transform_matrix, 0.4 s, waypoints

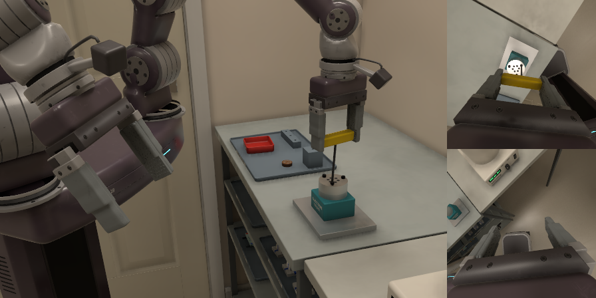R 322 -245 280, 47 11 -87, 8 -99 -8, 94. L 453 199 187, -1 0 -100, -63 -78 1, 75. Base. Camera 601 -594 503, -40 83 -38, 91 41 -7
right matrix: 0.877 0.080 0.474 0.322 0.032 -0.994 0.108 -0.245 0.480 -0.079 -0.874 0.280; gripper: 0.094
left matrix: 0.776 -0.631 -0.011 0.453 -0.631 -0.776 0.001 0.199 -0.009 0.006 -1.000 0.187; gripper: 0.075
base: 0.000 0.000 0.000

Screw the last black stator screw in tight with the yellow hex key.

right matrix: 0.877 0.080 0.475 0.322 0.032 -0.994 0.107 -0.245 0.480 -0.079 -0.874 0.280
left matrix: 0.539 -0.842 -0.012 0.453 -0.842 -0.539 -0.003 0.197 -0.004 0.011 -1.000 0.187; gripper: 0.065
